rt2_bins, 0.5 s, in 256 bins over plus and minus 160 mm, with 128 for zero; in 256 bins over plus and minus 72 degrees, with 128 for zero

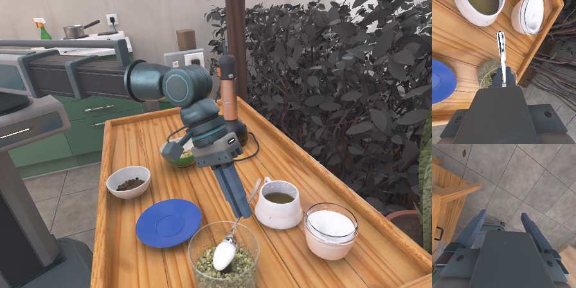R 793 -170 98, 0 0 -100, 0 -100 0, 80. L 743 399 124, 46 2 -89, 87 19 45, 7. Camera 1007 131 475, -67 56 -49, 67 73 -8

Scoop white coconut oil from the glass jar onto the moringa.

0 128 128 128 128 128 128 0 127 116 161 177 117 117 255
